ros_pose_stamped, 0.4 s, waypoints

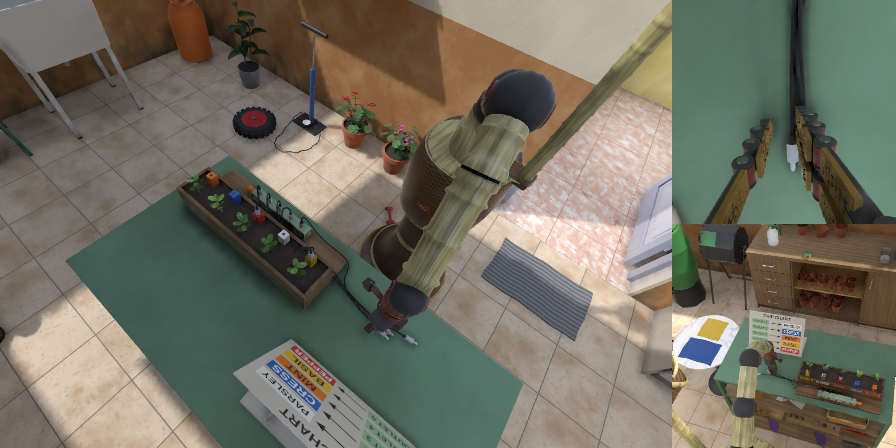R 683 177 30, 1 -9 -100, -100 -1 -1, 26. Base. Camera 985 222 920, -43 -34 -84, -73 68 9
pose: {position: {x: 0.6826, y: 0.1772, z: 0.0305}, orientation: {x: 0.711, y: -0.702, z: 0.033, w: 0.028}}
gripper: {position: 0.0264}
base: {forward: 0.0000, left: 0.0000, turn_left: 0.000}

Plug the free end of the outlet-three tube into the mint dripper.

pose: {position: {x: 0.7021, y: 0.1779, z: 0.0226}, orientation: {x: 0.711, y: -0.701, z: 0.034, w: 0.029}}
gripper: {position: 0.0265}
base: {forward: -0.0002, left: 0.0000, turn_left: 0.000}
